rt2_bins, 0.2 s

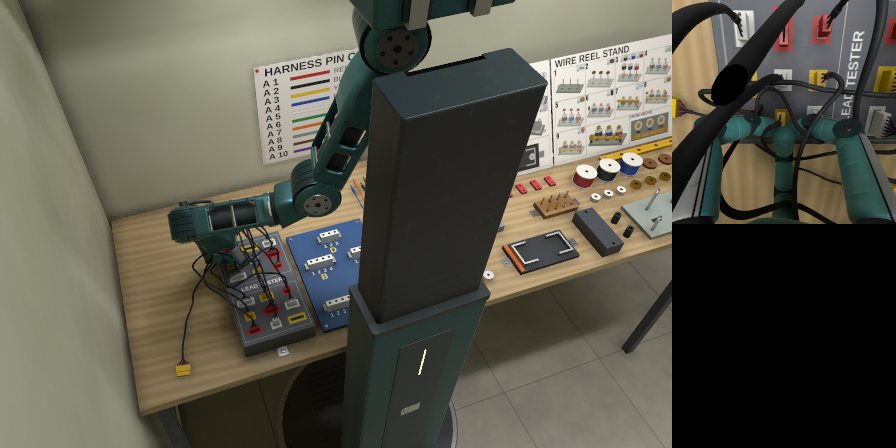R 237 277 842, -1 -18 -98, -85 51 -8, 6, tips 0 -16 141, 8 5 139, 7 -4 125. Base. Camera -630 386 1924, 61 -26 -75, -38 -93 2

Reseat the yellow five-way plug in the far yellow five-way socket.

0 127 128 127 127 127 128 247 128 128 128 128 128 128 128 128 128 128 128 128
